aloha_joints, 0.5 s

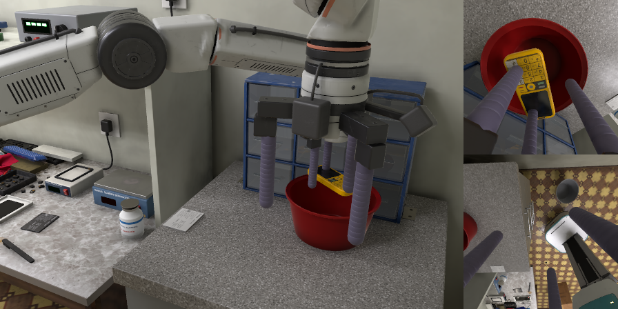R joints 157 5 22 91 10 -82 47, 598 -119 294, 0 0 -100, 0 -100 0, 116. L joints 112 -5 -6 34 35 -94 -52, 819 208 138, 0 0 -100, -99 -16 0, 75. Torso joints 732. Camera 350 -503 548, 30 87 -39, 94 -33 0
[1.960, -0.081, -0.105, 0.589, 0.620, -1.640, -0.910, 0.65, 2.738, 0.089, 0.381, 1.591, 0.167, -1.429, 0.817, 1.00, 0.732]

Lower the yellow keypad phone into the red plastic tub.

[1.907, -0.069, -0.095, 0.487, 0.635, -1.706, -0.867, 0.56, 2.737, 0.089, 0.382, 1.591, 0.168, -1.430, 0.818, 1.00, 0.732]
